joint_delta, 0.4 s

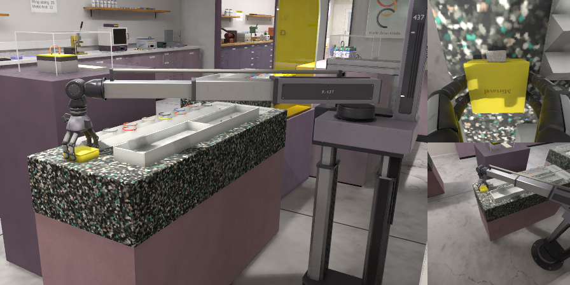R joints 56 283 302 0 -90 124, 649 -881 872, 0 0 -100, -100 -1 0, 89, tips 18 -55 148, 18 50 147, -18 50 147, -18 -54 147. Torso joints 788. Camera 1700 317 1362, -83 -48 -28, -51 86 1

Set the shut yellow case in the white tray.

R500500500500499500485t500514501i500476498m500475499r500529499 T529
